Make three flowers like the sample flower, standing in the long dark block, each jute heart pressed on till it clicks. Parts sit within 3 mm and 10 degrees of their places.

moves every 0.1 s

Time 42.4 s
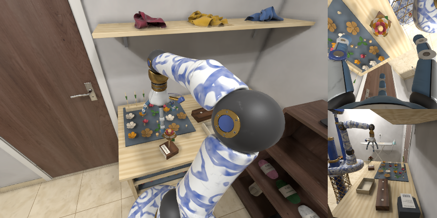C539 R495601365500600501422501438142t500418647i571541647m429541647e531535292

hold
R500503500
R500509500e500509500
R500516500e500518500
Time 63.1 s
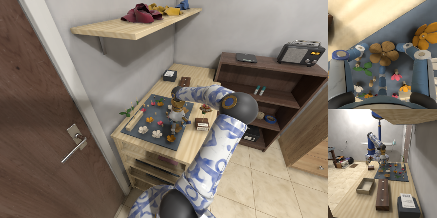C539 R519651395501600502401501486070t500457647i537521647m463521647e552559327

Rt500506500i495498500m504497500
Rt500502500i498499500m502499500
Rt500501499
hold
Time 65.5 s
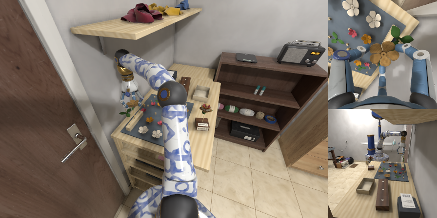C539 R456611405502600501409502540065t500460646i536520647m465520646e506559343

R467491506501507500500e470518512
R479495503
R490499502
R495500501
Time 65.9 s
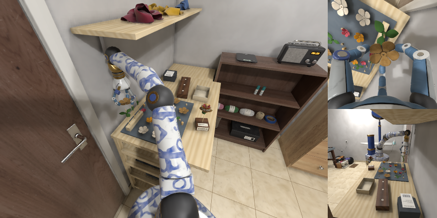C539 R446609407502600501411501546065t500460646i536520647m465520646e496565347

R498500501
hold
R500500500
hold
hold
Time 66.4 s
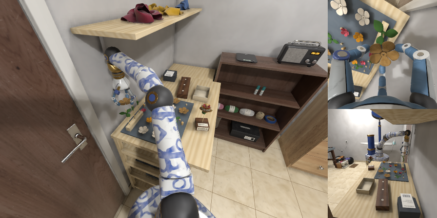C539 R446609407502600502411501546065t500460646i536520647m465520646e496565347

R501500492500500501500
R502501485499500502500
R503502482499500502500
R502503484499500502500
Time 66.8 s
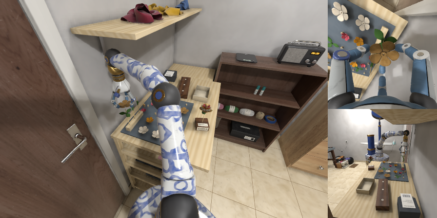C539 R446610402500600501411500546065t500460646i536520647m465520646e501561344

R501504488
R501504493
R500504497
R500504498
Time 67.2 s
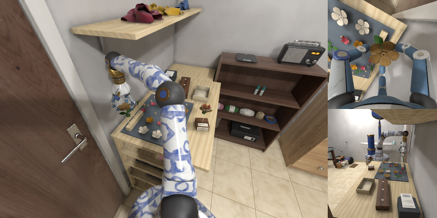C539 R446612398499600501411499546065t500460646i536520647m465520646e505559343

R501504499
R500505500m501499500
R500506500
R500506500
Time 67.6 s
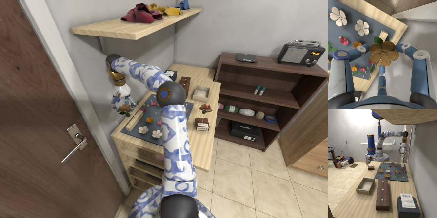C539 R446614398499600500411499546065t500460646i536520647m465520646e505559343

R501508501
R501510501m501500500
R500511500
R500511500
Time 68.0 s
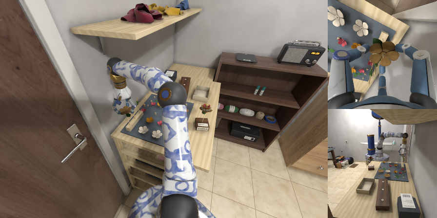C539 R446618399499600500411499546065t500460646i536520647m465520646e506560344

R501507500
hold
hold
hold
R500499500
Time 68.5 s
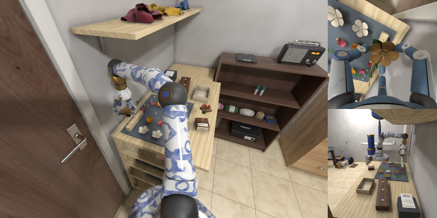C539 R447620399499600500411499546065t500460646i536520647m465520646e507560344

R500498500i499500500m501500500
R500497500t500499500i501500500m499500500
R500496500t500498500i501501500m499501500
R500494500t500497500i502501500m498501500
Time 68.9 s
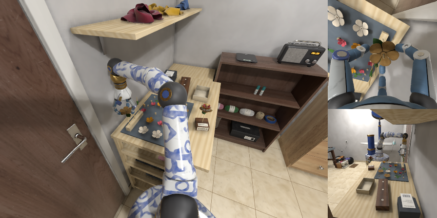C539 R447618399499600500411499546067t500458646i536521647m464520646e507560344

R501491500t500497500i503502500m497502500
R506487498t500497500m497502500
R514485495500501500500
R529493489500504501500
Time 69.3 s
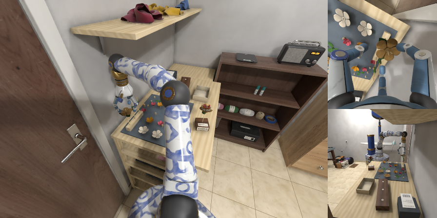C539 R449614398499600501411499546073t500456646i539522647m462522646e508558342

R541504483500506501500e534477474
R547513481500507500500e534477470
R545519481500507500500e530482471
R543523483499507501500e527486474
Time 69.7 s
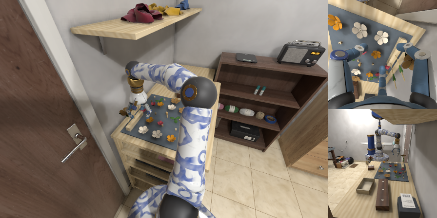C539 R470620389499600502417498556074t500455646i539522647m461522646e523549330

R542526483499507500500
R539530484500506500500
R535533485500506500500
R526530489500505500500
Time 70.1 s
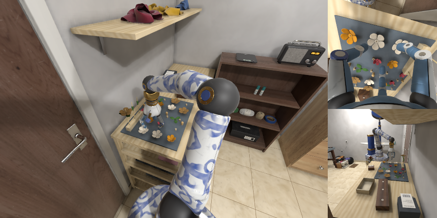C539 R486634383498600502423498563074t500455646i539522647m461522646e531545320

R517525493500504500500
R509518497
R503510499
hold
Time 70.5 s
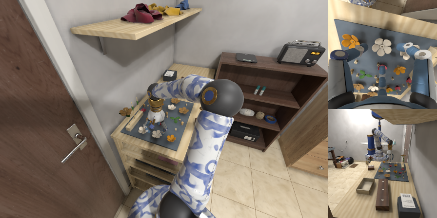C539 R489640382498600502424497565074t500455646i539522647m461522646e534546320

R500500500
R500500500
hold
R500501500t500502500i498499500m502499500
R499505500t500504500i495497500m505497500
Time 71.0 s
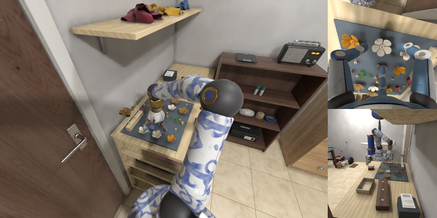C539 R489641382498600502424497565072t500456646i538522647m462522646e534546320

R498511501500499501500t500502500i498499500m502499500
R498517502501498501500t500505500i493497499m506496499
R498519501501498501500t500499500i501501500m499501500
R498516500
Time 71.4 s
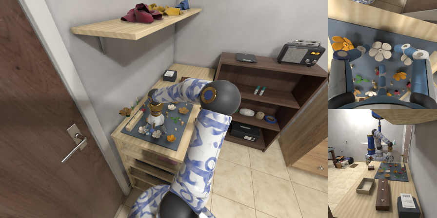C539 R488647382497600502423496564063t500460646i534520646m466519646e535548324

R499511500e498502504
R500507500
R500504500
hold
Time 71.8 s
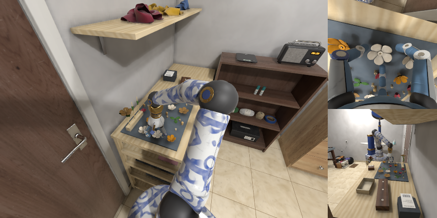C539 R488651382497600503423496564069t500457646i537521647m464521646e534549326

hold
hold
Rt500505500i496497500m504497500
R500499500t500510500
Rt500504500i496497500
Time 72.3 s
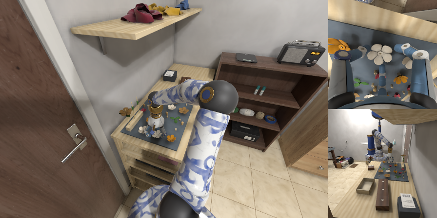C539 R488650382497600503423496564060t500464646i534519647m466519646e534549326

Rt500504500i495498500m504498500
Rt500499500i495498500m504498500
Rt500501500i498499500m501500500
hold
Ri501500500
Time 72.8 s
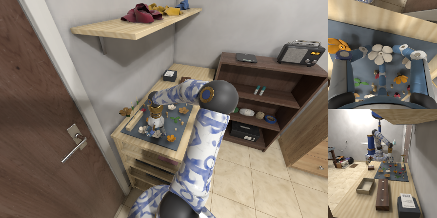C539 R488650382497600503423496564056t500464646i530518647m468518646e534549325

Rt500502500i499500500m501499500
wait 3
R500499500
R500497500
R501494500
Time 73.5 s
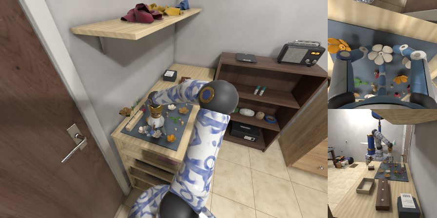C539 R488650382497600503423496564055t500464647i530518647m469518647e534549325

R501492500
R500489500i500499500
R499485501
R497477502
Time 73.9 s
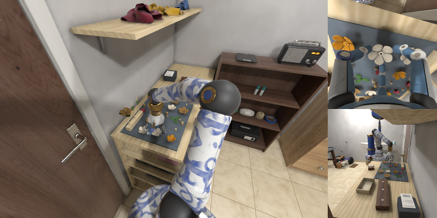C539 R488645382497600503423496564055t500465647i530518647m469518647e534547323

R494468505
R487460508
R479457512
R472459516
